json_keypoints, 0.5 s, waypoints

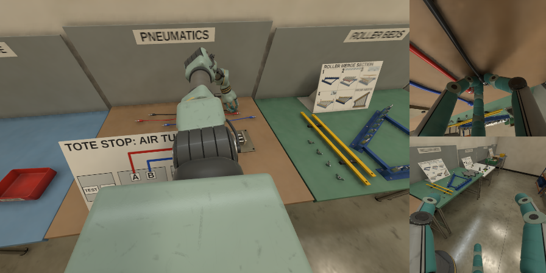R 318 -361 447, 83 43 -35, 28 -87 -40, 142, tips 0 -82 147, 71 41 147, -71 41 147. L 278 782 15, 41 -2 -91, -1 100 -3, 5, tips 0 21 145, 4 -2 146, -6 -1 147. Base. Head 85 49. Camera 28 78 579, 6 65 -76, 100 -9 0
{"right": {"points": [218.3, -413.3, 488.9, 295.1, -290.9, 480.0, 341.2, -431.8, 414.5], "thumb": [0.0, -81.8, 146.7], "index": [70.7, 40.7, 146.7], "middle": [-70.7, 40.7, 146.7]}, "left": {"points": [228.9, 784.5, 125.1, 277.6, 794.1, 15.1, 277.8, 769.0, 15.9], "thumb": [0.0, 21.2, 145.4], "index": [3.6, -1.9, 146.5], "middle": [-6.3, -1.1, 147.4]}, "base": [0.0, 0.0, 0.000], "head": [1.483, 0.856]}

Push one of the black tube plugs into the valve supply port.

{"right": {"points": [218.3, -412.0, 489.1, 295.1, -289.6, 480.4, 341.3, -430.4, 414.8]}, "left": {"points": [224.2, 774.0, 196.2, 250.8, 788.6, 78.6, 251.8, 751.4, 80.1], "thumb": [0.0, 7.2, 139.4], "index": [-17.3, 10.2, 130.5], "middle": [17.8, 10.0, 130.4]}}
